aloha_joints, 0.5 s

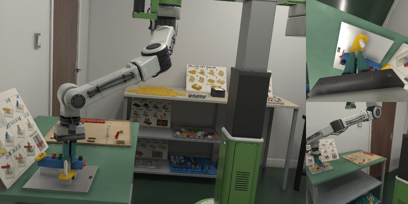R joints -91 74 108 59 -84 -67 88, 639 469 92, 0 0 -100, 87 49 0, 11. Torso joints 607. Base. Camera 383 1546 528, -2 -98 -20, -100 0 7
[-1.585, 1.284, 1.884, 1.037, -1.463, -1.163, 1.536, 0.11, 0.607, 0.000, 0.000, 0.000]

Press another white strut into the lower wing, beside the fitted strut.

[-1.581, 1.272, 1.879, 1.022, -1.458, -1.161, 1.546, 0.00, 0.606, 0.000, 0.000, 0.000]
